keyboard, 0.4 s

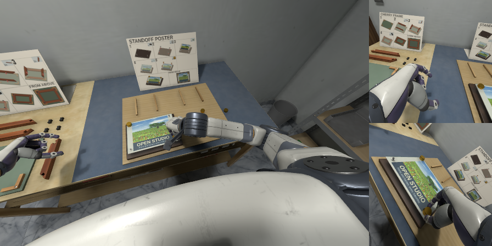R -45 516 274, 1 100 0, -68 0 73, 11, tips 12 28 125, 17 63 126, 7 45 69, -10 42 62, -21 41 56. L -485 434 190, 48 77 42, 66 0 -75, 38, tips 11 -9 124, 21 -88 125, 5 -36 72, -9 -34 63, -20 -35 59. Base. Head -15 56. Camera 584, 0 83 56, 100 0 0

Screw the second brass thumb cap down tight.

R> z7 thumb -7 -15 2 index 2 15 3 L> x1
